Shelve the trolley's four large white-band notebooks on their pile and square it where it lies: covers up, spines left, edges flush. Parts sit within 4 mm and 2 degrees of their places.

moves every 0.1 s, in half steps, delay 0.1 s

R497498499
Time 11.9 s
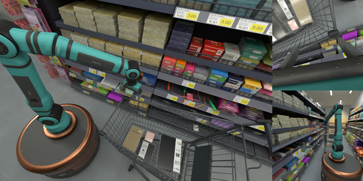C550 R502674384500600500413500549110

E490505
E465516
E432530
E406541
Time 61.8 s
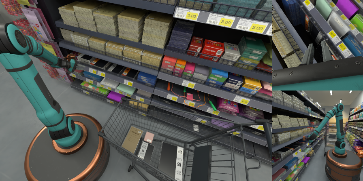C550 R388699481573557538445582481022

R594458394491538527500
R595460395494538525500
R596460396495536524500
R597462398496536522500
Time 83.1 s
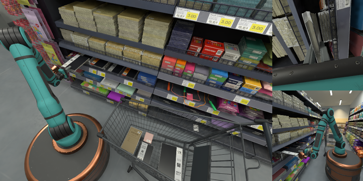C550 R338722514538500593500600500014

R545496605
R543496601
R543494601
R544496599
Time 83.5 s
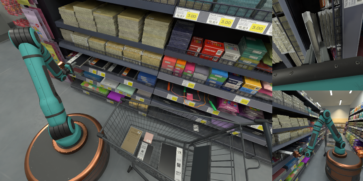C550 R344722530537500593500600500014

R541496598
R538496590
R533500577
R525506557
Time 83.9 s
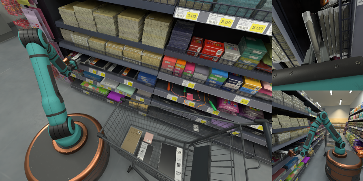C550 R352723549537500593500600500014

R517512536
R508510520
hold
hold
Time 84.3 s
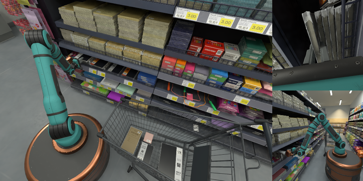C550 R356725557537500593500600500014

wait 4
R501494497
hold
hold
R502494499500502500510
R502494499500500500508
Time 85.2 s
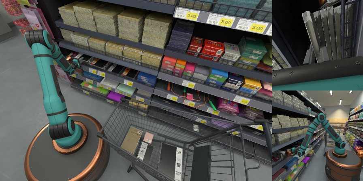C550 R356725557537500593500600500014

hold
R501498497
hold
R501500497
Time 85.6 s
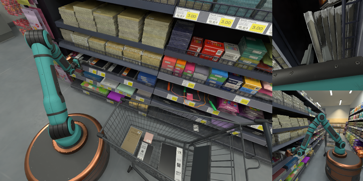C550 R356725557537500593500600500022

R499500492
R494500479
R486498465
R481496452
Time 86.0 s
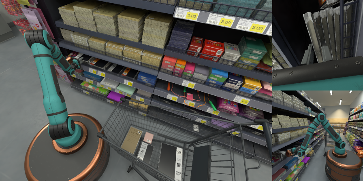C550 R356725556537500593500600500022

R478496446
R480496450
R483490462500502500500
R482478481
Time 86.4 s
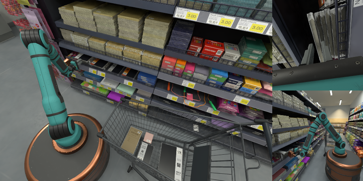C550 R352725547537500593500600500022

R484472498
R491472510
R501480519
R509488527
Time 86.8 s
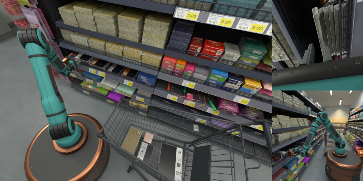C550 R350722547537500593500600499022

R514492533
R515496537
R516496539
R516496539
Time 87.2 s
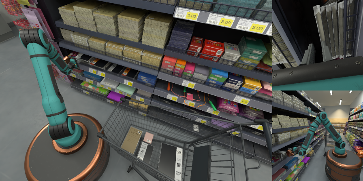C550 R352721553537500593500600499022

R516496534
R513496527
R509496518
hold
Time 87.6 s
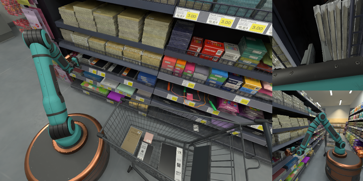C550 R354721558537500593500600499022

hold
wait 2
R493494483
R487492464
R476488436500502500500
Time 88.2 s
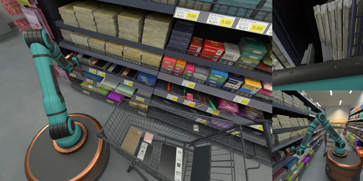C550 R354721559537500593500600499022

R473484414499504503500
R479478392496508506500
R493472379493514509500
R517466377486522514500
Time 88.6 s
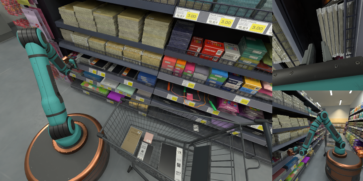C550 R350719546539502592499600499022

R539462381481530518500
R557458389478534521500
R564460394476538522500
R568460397476538523500
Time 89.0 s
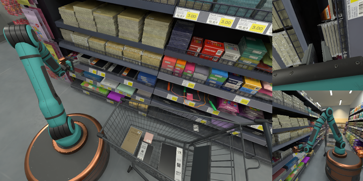C550 R355713526551514585489599491022

R568460397476538524500
R571458396477538524500
R572458397476538524500
R574458394479540526500
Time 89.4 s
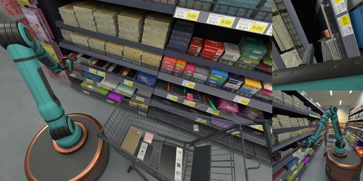C550 R366707510564531570474595482022

R576458392479540527500
R581458391481540526500
R585458388482540527500
R589458388485540526500
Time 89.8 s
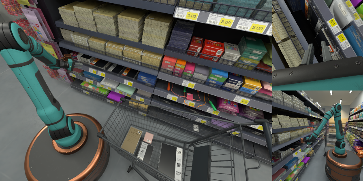C550 R377702494571547553458588479022

R591458389486540526500
R593460391488538526500
R594460392491538527500
R597462393494538525500
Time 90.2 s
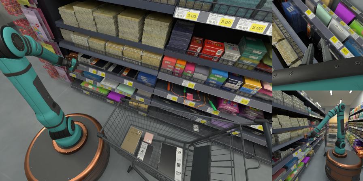C550 R394694474572563530439578483022

R597462396495538524500
R600464399496536524500
R601464401499536524500
R603464401500534522500
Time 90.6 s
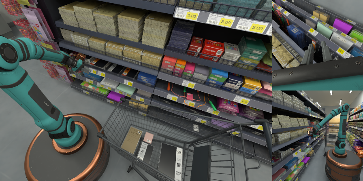C550 R410689457567573513426568495022

R602466402501534522500
R602466403502534520500
R603466404503534520500
R603466405501534520500
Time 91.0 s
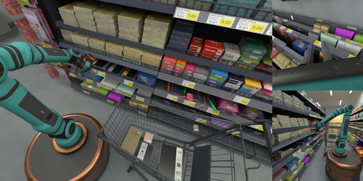C550 R427684441557582501419557510022

R602468404502534520500
R603472405503536518500
R602476404503536518500
R603478403504536516500
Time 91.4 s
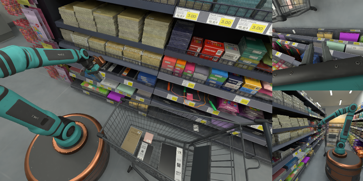C550 R443679425546588492416547527022

R603482403504536516500
R604484402507536514500
R604488402507536514500
R604490401507536512500
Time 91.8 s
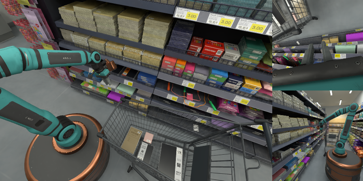C550 R458677411536592487418538543022

R603494403507536510500
R605498403507536510500
R605502404508538509500
R606504402510538508500
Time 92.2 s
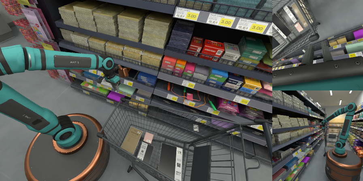C550 R477676394524596485428528563022

R606508402510538507500
R606510402510538507500
R606512403511538506500
R606514403509538504500
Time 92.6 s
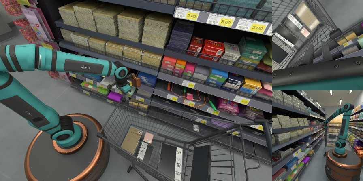C550 R495677378515598487442520579022

R604514403508538505500
R605516405509536505500
R606520407509536504500
R606526410509536504500
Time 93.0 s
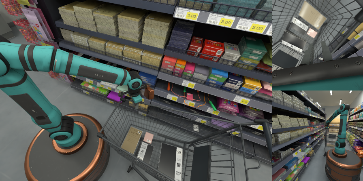C550 R512680363509599490460513591022

R609532414509538505500
R609540419509536505500
R610548425507536504500
R610558433505532503500
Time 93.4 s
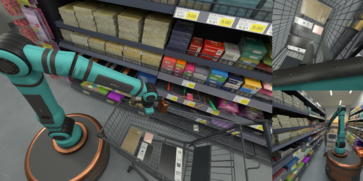C550 R528684350504600494477507597022

R608564440506532503500
R608574447506530501500
R607580455504528500500
R605586462502526500500
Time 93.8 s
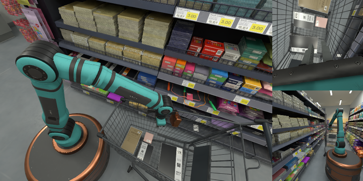C550 R546694339501600498495502600022

R601592470502524500500
R597598479502522500500
R595602486502520498500
R591606489500520498500
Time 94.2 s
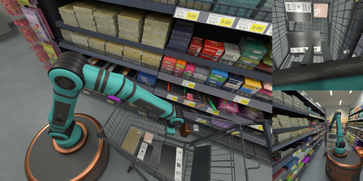C550 R565711333499600500512500599022

R590604493500518498500
R582598494500516498500
R573588495500514498500
R559570497500512498500
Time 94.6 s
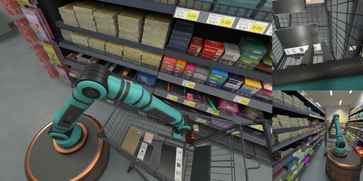C550 R581729332499600500523500597022

R545552497500510498500
R527530499
hold
hold
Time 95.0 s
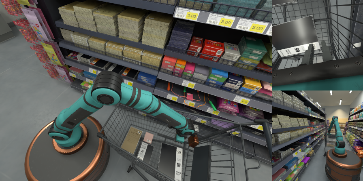C550 R589739331500600500528500596022

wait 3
R498498499
hold
hold
R498498501
hold
hold
R499512502
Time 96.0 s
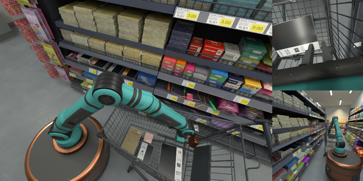C550 R590740331500600500529500596022

R499528504
R498550509502498499500
R500564513
R501582516502498499500
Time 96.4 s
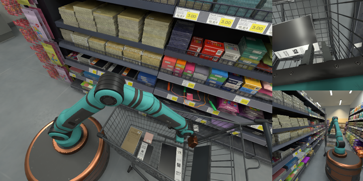C550 R590745332500600500528500596022

R501594518502498499500
R502596514
R499588511
R500572506502500499500
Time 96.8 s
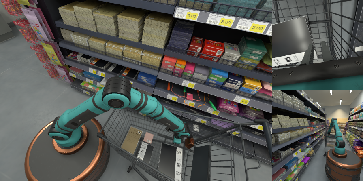C550 R590760335500600501527499596022

R498556501
R496538493500500500500
R494522485498500499500
R496508487
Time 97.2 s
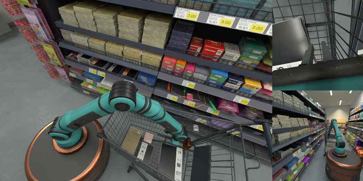C550 R590771335500600502527498596022

R497500490498500501500
R498490492498500501500
R496480495
R496466493
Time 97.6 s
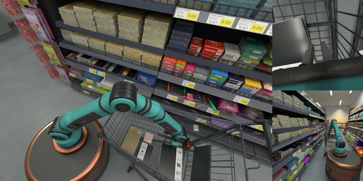C550 R590772334500600501527499596021

R495452491
R495444489
R494438487
R494430485
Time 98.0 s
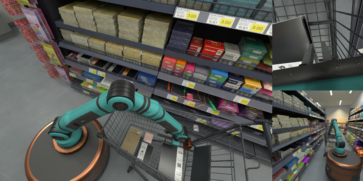C550 R590766334501600501527499596021

R492420479
R490412472494500502500
R488406464490500503500
R486406456487500504500
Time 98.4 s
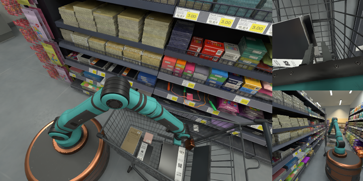C550 R589754331501600500527500596021

R482406449485500506500
R479410441483500507500
R478414438481502507500
R480428437477502506500
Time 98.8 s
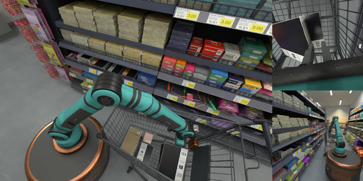C550 R588741325499600494527506596021

R481442439471500508500
R482454443467500509500
R480462445465500510500
R480466445465500510500
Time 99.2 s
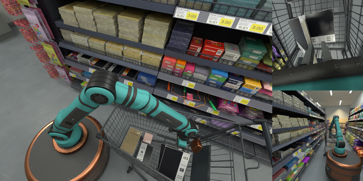C550 R585729314494598479526522594021

R482470445465500510500
R482472445465500510500
R482476443465500510500
R482478443465500510500
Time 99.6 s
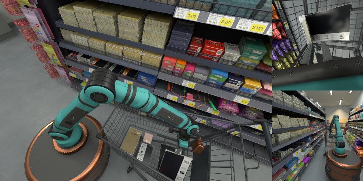C550 R582724307490592463525538589022

R482478443465500510500
R482482445467500509500
R483486447469500509500
R485490452475500507500
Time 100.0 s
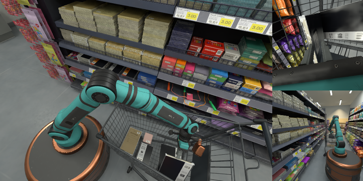C550 R580719297485581444522558578022

R486492458479500506500
R488486464487500504500
R490482472
R493482481
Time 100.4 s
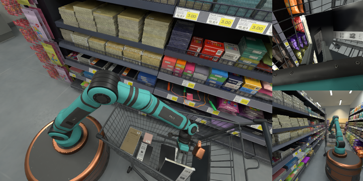C550 R578718291482573434520568571022

hold
R497492497504500499500
R497498497510500497500
R497500497517500495500
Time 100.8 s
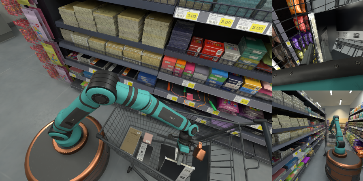C550 R577716288481572434519569570022

R497502495523500492500
R497504495528500490500
R496506495532500489500
R496510495535500490500
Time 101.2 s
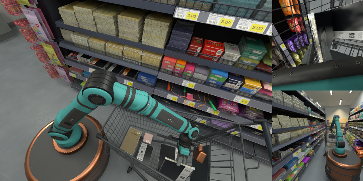C550 R577716287484580442522560577022

R496514495535500490500
R498518492533500491500
R498522492530500490500
R497522490526500491500
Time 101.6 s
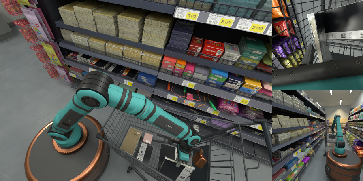C550 R576719287488589457524545586022

R496520493521500492500
R496512493
R497506497506500498500
hold
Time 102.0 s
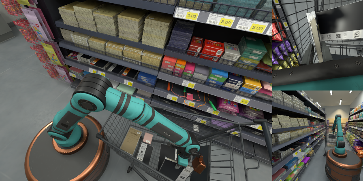C550 R576723285492595471526530592022

hold
hold
R498496499500500500478
hold
